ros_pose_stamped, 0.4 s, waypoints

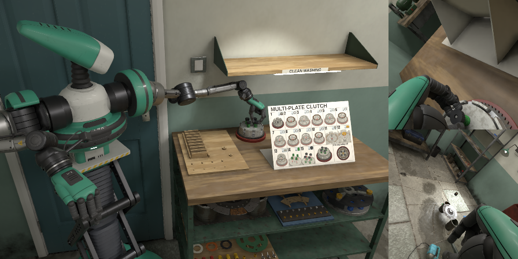R 485 -202 278, 13 2 -99, 97 21 13, 5, tips 15 32 125, 16 61 126, 7 43 74, -10 40 66, -21 39 59. L 168 875 102, 0 0 -100, -78 -63 0, 15, tips 15 -31 124, 25 -61 126, 5 -60 125, -10 -43 56, -22 -42 50. Base. Camera 1076 -389 801, -67 59 -44, 66 75 0
right_pose: {position: {x: 0.4846, y: -0.2022, z: 0.2782}, orientation: {x: 0.626, y: 0.777, z: 0.050, w: 0.046}}
right_gripper: {position: 0.0046}
right_thumb: {thumb_x: 0.0149, thumb_y: 0.0324, thumb_z: 0.1246}
right_index: {index_x: 0.0157, index_y: 0.0611, index_z: 0.1257}
right_middle: {middle_x: 0.0065, middle_y: 0.0431, middle_z: 0.0736}
right_ring: {ring_x: -0.0101, ring_y: 0.0401, ring_z: 0.0661}
right_little: {little_x: -0.0212, little_y: 0.0391, little_z: 0.0594}
left_pose: {position: {x: 0.1681, y: 0.8748, z: 0.1024}, orientation: {x: 0.902, y: -0.432, z: -0.001, w: 0.001}}
left_gripper: {position: 0.0150}
left_thumb: {thumb_x: 0.0149, thumb_y: -0.0308, thumb_z: 0.1243}
left_index: {index_x: 0.0246, index_y: -0.0613, index_z: 0.1257}
left_middle: {middle_x: 0.0054, middle_y: -0.0602, middle_z: 0.1247}
left_ring: {ring_x: -0.0103, ring_y: -0.0431, ring_z: 0.0555}
left_little: {little_x: -0.0220, little_y: -0.0417, little_z: 0.0504}
base: {forward: 0.0000, left: 0.0000, turn_left: 0.000}

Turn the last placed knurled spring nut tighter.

right_pose: {position: {x: 0.4852, y: -0.2022, z: 0.2779}, orientation: {x: 0.626, y: 0.777, z: 0.050, w: 0.046}}
right_gripper: {position: 0.0051}
right_thumb: {thumb_x: 0.0148, thumb_y: 0.0325, thumb_z: 0.1246}
right_index: {index_x: 0.0163, index_y: 0.0613, index_z: 0.1258}
right_middle: {middle_x: 0.0065, middle_y: 0.0431, middle_z: 0.0737}
right_ring: {ring_x: -0.0101, ring_y: 0.0401, ring_z: 0.0659}
right_little: {little_x: -0.0210, little_y: 0.0391, little_z: 0.0594}
left_pose: {position: {x: 0.1689, y: 0.8746, z: 0.1022}, orientation: {x: 0.902, y: -0.431, z: -0.003, w: 0.002}}
left_gripper: {position: 0.0190}
left_thumb: {thumb_x: 0.0148, thumb_y: -0.0284, thumb_z: 0.1248}
left_index: {index_x: 0.0245, index_y: -0.0637, index_z: 0.1258}
left_middle: {middle_x: 0.0054, middle_y: -0.0627, middle_z: 0.1249}
left_ring: {ring_x: -0.0106, ring_y: -0.0427, ring_z: 0.0557}
left_little: {little_x: -0.0214, little_y: -0.0412, little_z: 0.0512}
base: {forward: 0.0000, left: 0.0001, turn_left: 0.000}
